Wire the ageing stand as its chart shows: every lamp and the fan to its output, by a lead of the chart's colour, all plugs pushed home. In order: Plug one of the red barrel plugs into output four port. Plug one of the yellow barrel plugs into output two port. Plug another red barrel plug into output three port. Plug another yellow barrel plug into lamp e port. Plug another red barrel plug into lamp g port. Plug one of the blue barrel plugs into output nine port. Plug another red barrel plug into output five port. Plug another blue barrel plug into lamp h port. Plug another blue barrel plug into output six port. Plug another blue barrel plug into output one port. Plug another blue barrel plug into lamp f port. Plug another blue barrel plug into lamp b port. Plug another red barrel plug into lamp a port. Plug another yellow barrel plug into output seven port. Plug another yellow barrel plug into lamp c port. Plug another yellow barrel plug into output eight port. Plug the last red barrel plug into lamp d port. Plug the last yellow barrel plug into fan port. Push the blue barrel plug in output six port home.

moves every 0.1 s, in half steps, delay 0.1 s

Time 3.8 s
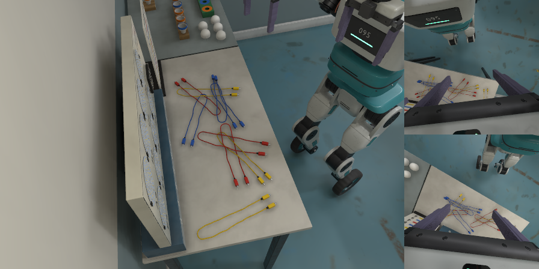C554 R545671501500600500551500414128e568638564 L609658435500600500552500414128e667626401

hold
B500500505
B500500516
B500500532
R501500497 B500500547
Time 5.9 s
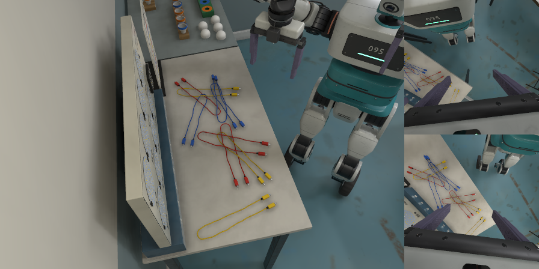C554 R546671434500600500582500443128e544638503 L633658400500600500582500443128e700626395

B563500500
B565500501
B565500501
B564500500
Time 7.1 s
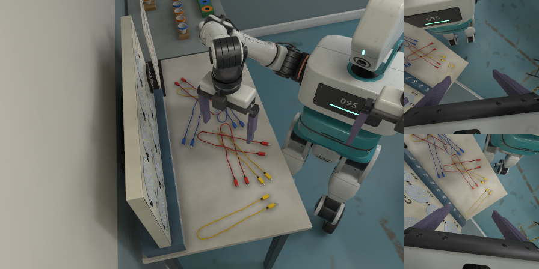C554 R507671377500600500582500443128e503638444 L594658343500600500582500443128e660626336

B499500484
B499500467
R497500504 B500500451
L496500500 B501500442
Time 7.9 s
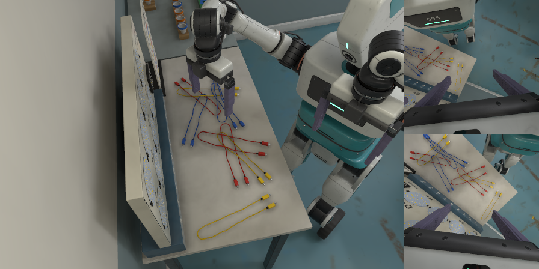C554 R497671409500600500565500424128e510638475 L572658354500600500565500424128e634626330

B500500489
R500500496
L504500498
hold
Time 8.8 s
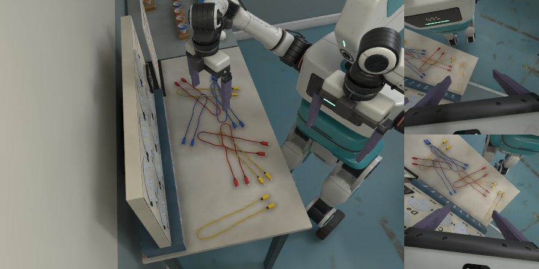C554 R497671411500600500563500423128e511638476 L571658355500600500564500423128e632626330

R508538494501510497460e505496511 L499534476503488496460e518502491
R513564491504528494500e505494511 L498552465507466492500e515512481
R517586489506546490500e498504505 L498566461514446488460e512524470
R518592487506560486460e488516504 L498566461521434488460e513530467
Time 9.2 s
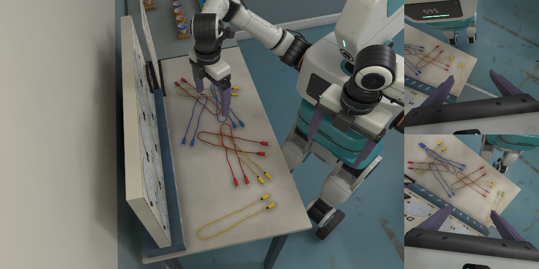C554 R498679410502600501555500417107e512637478 L571665350503600503573500432098e635627327

R518590487505566482460e484524504 L498556465523428488460e519530466
R519588488502568481460e479536511 L497548468524426490465e527532464
R519592488501568479476 L497544468526426494500e539534463
R518596487498568479500 L497542466529426499500e555538462
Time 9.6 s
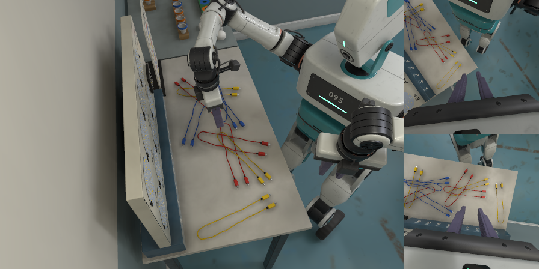C554 R503702407517599501503500400025e507645480 L570679341503597525599500486024e641635318

R519596484496566482500 L496538464530426503500e565548461
R521596483493564481500 L495534462533428508500
R518596482491564482500 L493530459531428514500
R516594483488566484500e488562553 L491528460530428516500
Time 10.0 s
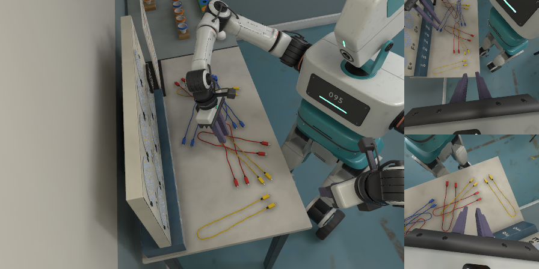C554 R507721404528595488460500408025e504652485 L569686334484589542594500535024e653644311

R516592483483566484500e494566559 L492526462529430522500
R513590482481568485500e501564560 L493522463528430529500
R512586483480568487500e506572562 L493522463525430532500
R512586483480562492500e508570552 L492524462519434533500
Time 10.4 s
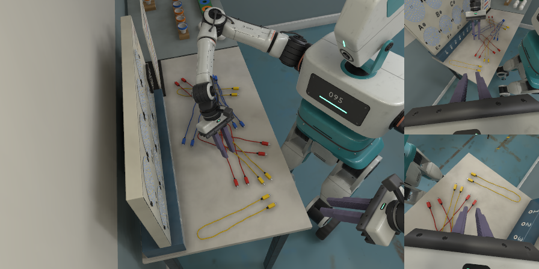C554 R511744399526588461417500445025e503669500 L567693325441570540556500583024e683665310

R510586484481554494500e507560537 L490524462514440533500
R510568488487534495500e503546514 L492524466511458526500
R507544492495516498500 L496524473505476515500
R500522496 L498516483501488506500
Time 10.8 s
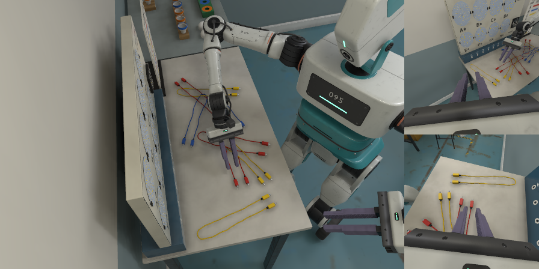C554 R513760397515582445403501474025e504678504 L566698318417552520523500597024e694680314

R500508500 L499506494
hold
hold
R501516484
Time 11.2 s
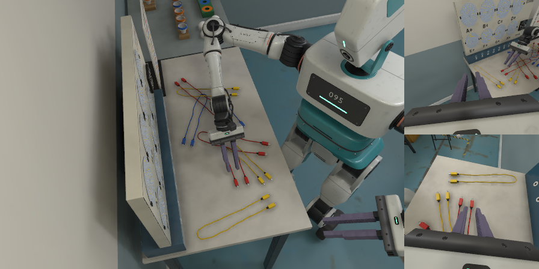C554 R514763396514582444403501477025e503679504 L566700316415550515518500598024e696682315

R505532469499500503500
R509538464
R509536469
R506528477
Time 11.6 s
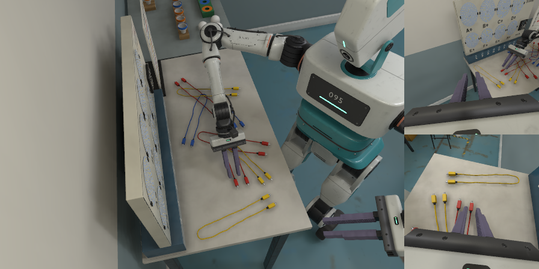C554 R515768391513582444403500476025e500680496 L566700316415550515518500598024e696682315

R503520483
R500510491
hold
hold
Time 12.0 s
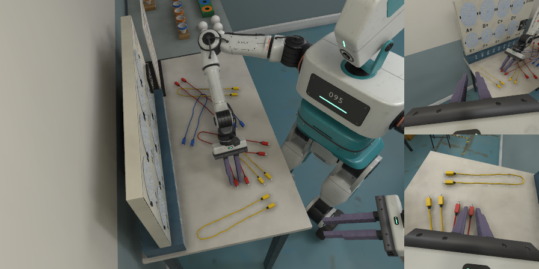C554 R516773387513582444403500476025e498682490 L566700316415550515518500598024e696682315

R500500500500500500476
R500500500
hold
R498498501
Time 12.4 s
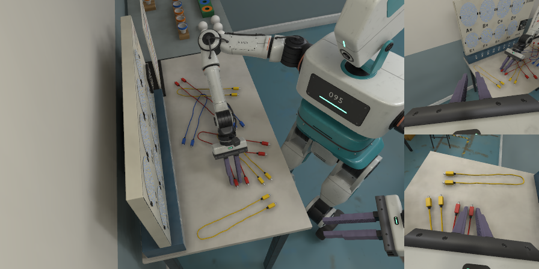C554 R516773387513582444403500476012e498682490 L566700316415550515518500598024e696682315

hold
hold
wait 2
R499484503500506500500
R496468504500514500500
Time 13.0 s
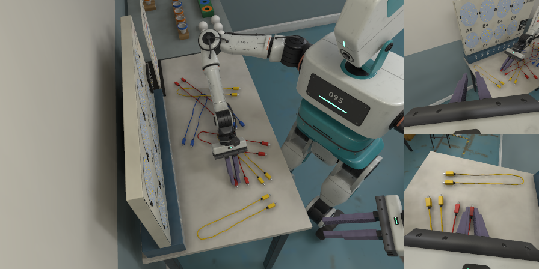C554 R516773387513582444403499476012e499682491 L566700316415550515518500598024e696682315

R483462511503534501500e508502530
R468464516504554500500e509512531
R453470517502568499500e504512518
R442480518502572499500e498508501
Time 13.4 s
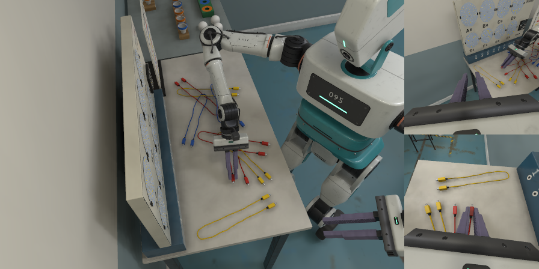C554 R512765389499583444400499501012e500682496 L566700316415550516518500598024e696682315

R431490519502574499500
R423496520502574499500
R419498522500572500500
R419500520498572501500e489506461
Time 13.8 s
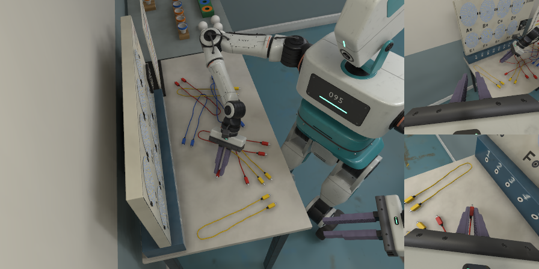C554 R497762393470584454416500554012e500685495 L566700316415550515518500598024e696682315

R420502519499572503500e487502451
R419502520499570503500e489504445
R419502520499566503500
R420500519499558503500
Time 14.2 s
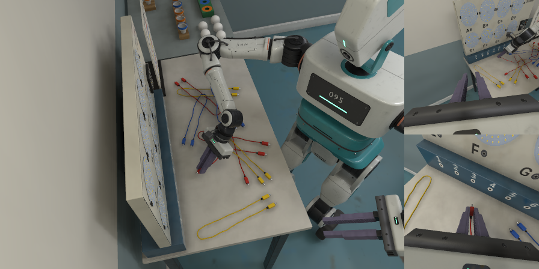C554 R476762398448583478461500592012e497686483 L566700316415550515518500598024e696682315

R436502511499536503500
R457506503501516502500
R479504502
hold
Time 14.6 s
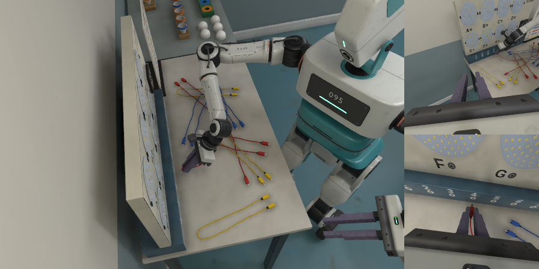C554 R464763400443582492485500599012e496687478 L566700316415550515518500598024e696682315

hold
hold
R489500496
R479500495498498501500
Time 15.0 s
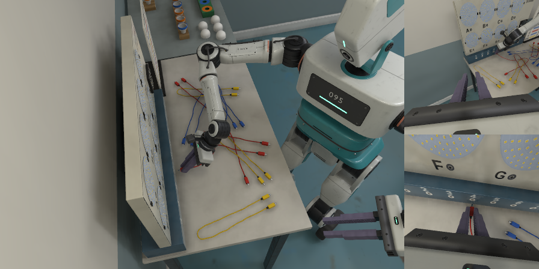C554 R464763400443582491484500599012e496687478 L566700316415550515518500598024e696682315

R477500494
R475500495
R476500496
R476500496
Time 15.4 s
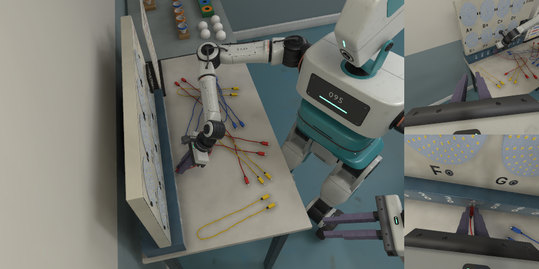C554 R459763399444582490484500599012e496688478 L566700316415550515518500598024e696682315

R479500497
hold
R495500498
R500500500
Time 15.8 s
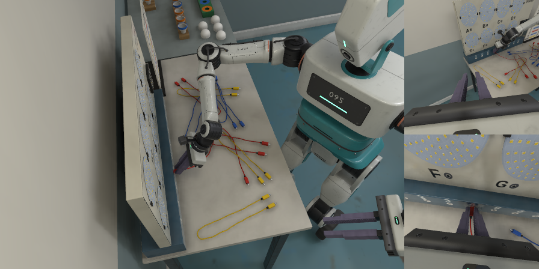C554 R458763399444582490483500599012e496688478 L566700316415550515518500598024e696682315

R502500499
hold
hold
hold
hold
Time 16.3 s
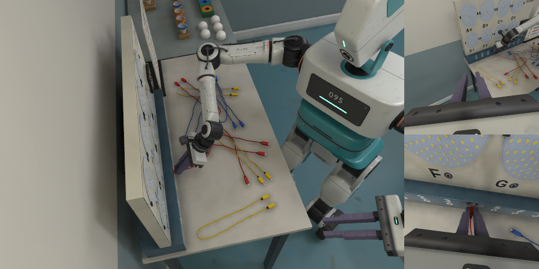C554 R458763399443582490484500599012e496688478 L566700316415550515518500598024e696682315

R504500498
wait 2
R504500498501498497515
R504500498501498497512
R504500498500500500500
hold
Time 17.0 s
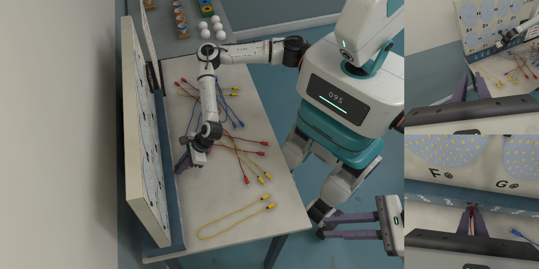C554 R458763399443582491483500599012e496688478 L566700316415550515518500598024e696682315

hold
hold
R505494502
R517482503500498500500
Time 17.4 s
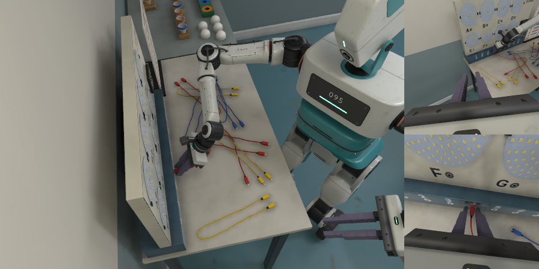C554 R459763399443582491483500599024e496688478 L566700316415550515518500598024e696682315

R538472504500484500500e502478526
R563466506500466500500
R579472506499450498500
R580486503501438497500
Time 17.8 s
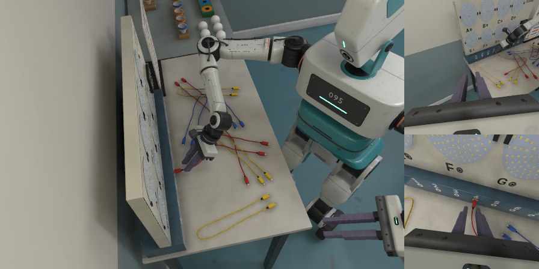C554 R471756400447582477461500592024e498684488 L566700316415550516518500598024e696682315

R580498500502432499500
R584504498500430500500
R589508498499430498500
R591512499501430497500e523496551
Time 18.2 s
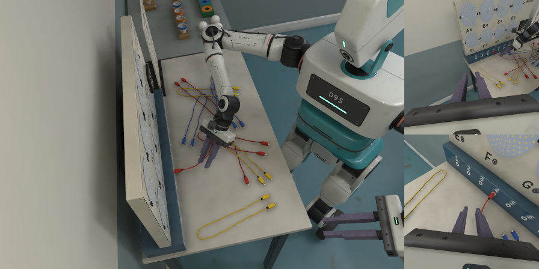C554 R487756400462582457424500565024e502684500 L566700316415550516518500598024e696682315

R593514498501430497500e519494538
R593512498499430498500e514498529
R593512498500430500500e509500518
R592508497500430500500e502496504 Le499500498
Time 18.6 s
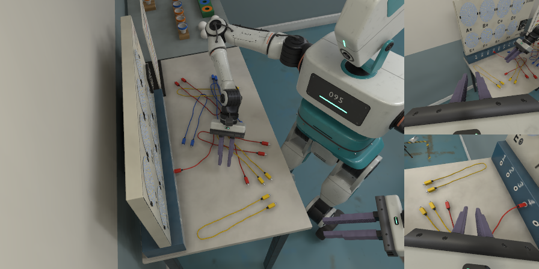C554 R508759400490582444402500518024e506684509 L566700316415550516518500598024e696682315

R588508497499430498500e494496492
R583506497499430498500e488496479
R586506498500432500500e481496467 Le501498502
R590508498500436500500e477500458
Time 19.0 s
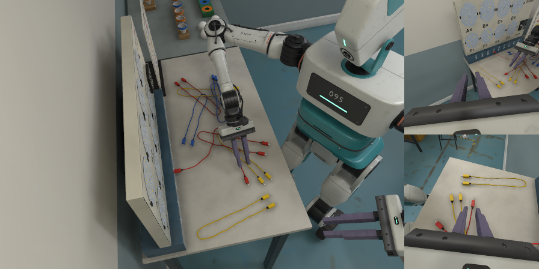C554 R529761400523582448408500460024e504683506 L566700316415550515518500598024e696681315

R580508498500452500500e480504461
R558508500499474498500e487504473
R534508501499490498500e495502485
hold
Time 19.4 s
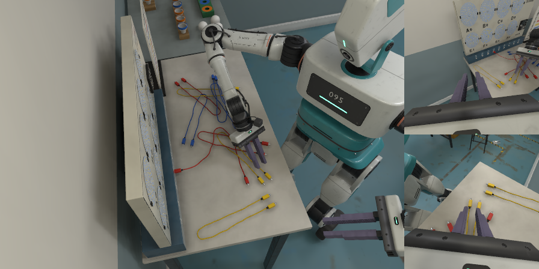C554 R543763400535582454420500439024e501683499 L566700316415550515518500598024e696682315

hold
hold
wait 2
R498502501
hold
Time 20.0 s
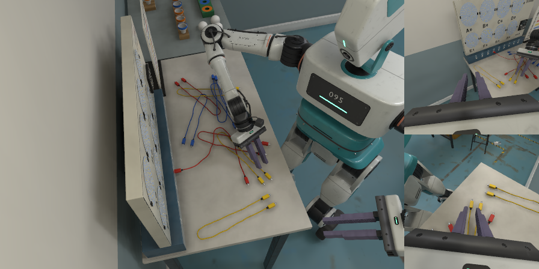C554 R543763400535582454420500439024e501683499 L566700316415550515518500598024e696682315

hold
hold
R509514491
R519528479501500502500
R522536473
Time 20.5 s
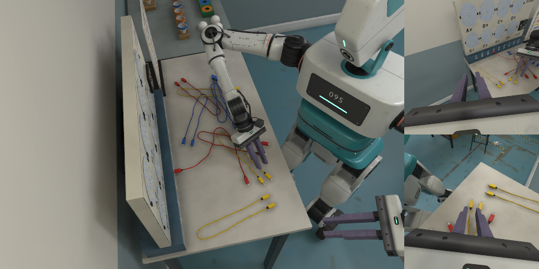C554 R543764399535582454420500440024e501684498 L566700316415550515518500598024e696682315

R521534474
R517528480
R511520486
hold
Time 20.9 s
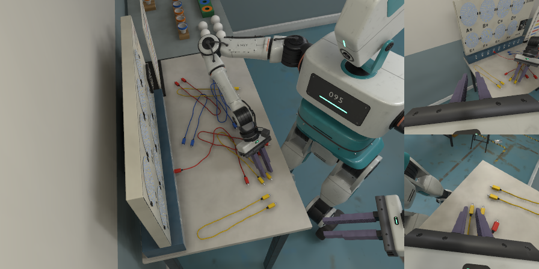C554 R548772393535582455420500439024e498688487 L566700316415550515518500598024e696682315

hold
R500500500
hold
R500500500500500500476
hold
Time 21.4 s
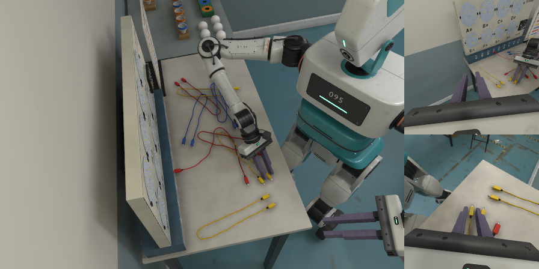C554 R548773393534582455420500439024e498688487 L566700316415550515518500598024e696682315

hold
hold
hold
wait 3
R497484499500502500500
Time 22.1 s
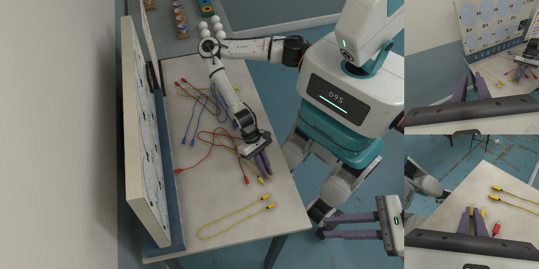C554 R548773393534582455420500439012e498688487 L566700316415550515518500598024e696682315

R493468499500508500500
R475458495500526500500
R452456488503546501500e504480527
R434466484503560501500e505488520 Le501502502
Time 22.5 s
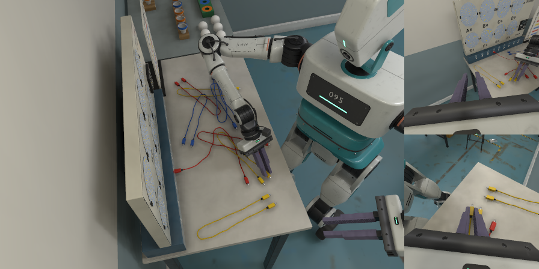C554 R544765392528582450413500452012e499685492 L566700316415550516518500598024e696682315

R420478479501566502500e503502510 Le502500499
R410486476500570500500e501510497
R403490472500570500500e495508480
R401494471500568500500
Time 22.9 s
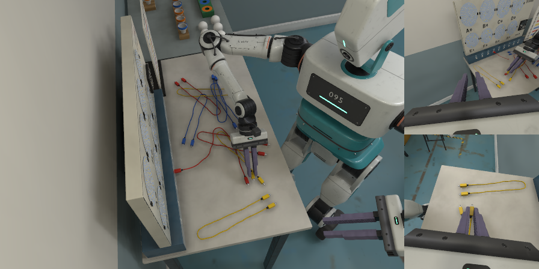C554 R526761387500583444400500500012e499685491 L566700316415550515518500598024e696682315

R400494469500568500500
R401494467500568500500
R403498466501568502500e489506432
R407498466499568503500e492504421
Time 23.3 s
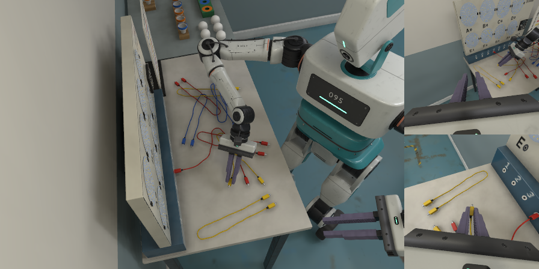C554 R507760381476583450410501543012e497688483 L566700316415550515518500598024e696682315

R414500467499568503500e497506412
R420502466499570503500 L500500500
R423504467499570503500
R426510468499566503500
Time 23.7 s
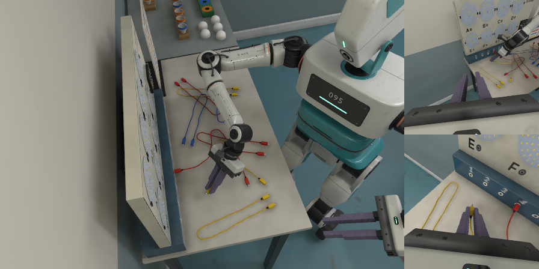C554 R488759373453583468444500583012e497689464 L566700316415550515518500598024e696682315

R429514468499556503500
R441514476499536503500
R460514486498516501500
R479510495
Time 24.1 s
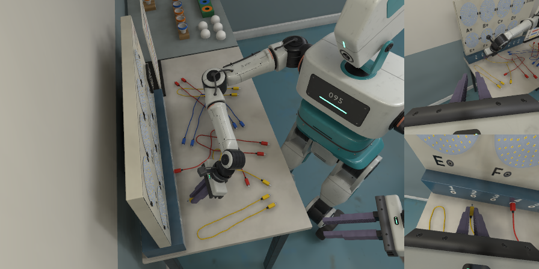C554 R471762366443582490483500599012e501693446 L566700316415550515518500598024e696682315

R495504498
hold
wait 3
R498500501
R490498498503500501500
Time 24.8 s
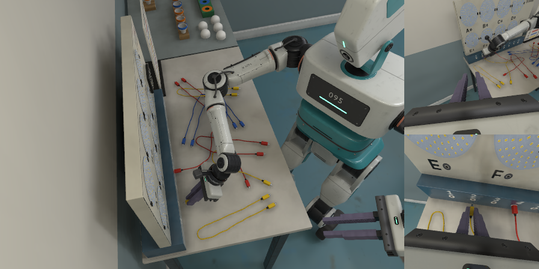C554 R470763366443582490483501599012e501694446 L566700316415550515518500598024e696682315

R480498496
R478498495
R476498496
R476500496
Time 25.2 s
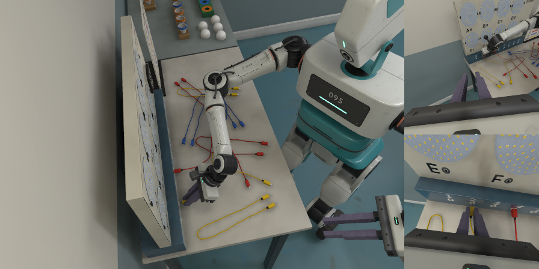C554 R466763365443582491484499599012e501693445 L566700316415550515518500598024e696682315

R476498496
R479498497
hold
R495498498
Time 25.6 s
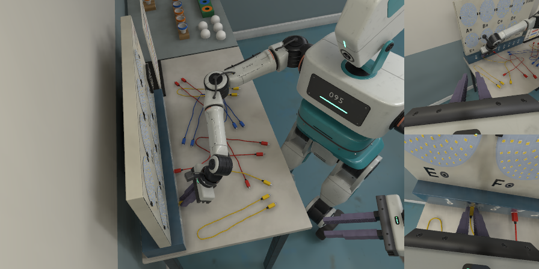C554 R464763364444583492483499599012e502693444 L566700316415550515518500598024e696682315

R500498500
R503498501
hold
hold
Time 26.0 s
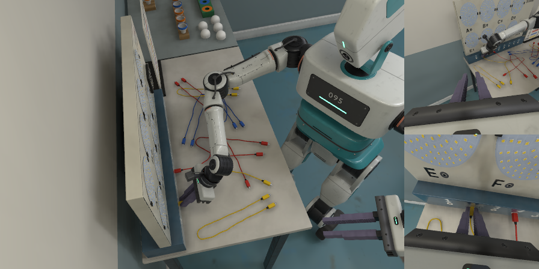C554 R464763364443582491483499599012e502693444 L565700316415550515518500598024e696682315

hold
R502498499500500500514
R502498499500500500512
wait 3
R501500502
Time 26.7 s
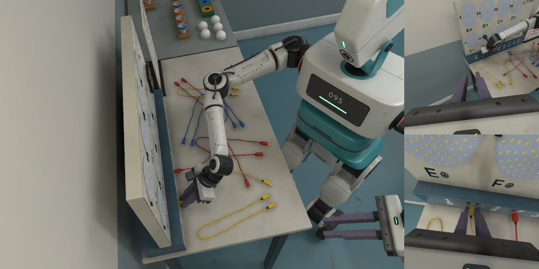C554 R464763364443582491483499599024e502693444 L566700316415550515518500598024e696682315

R506494504
R519482506500496500500
R537468511500480500500
R555462520499456498500e477468571
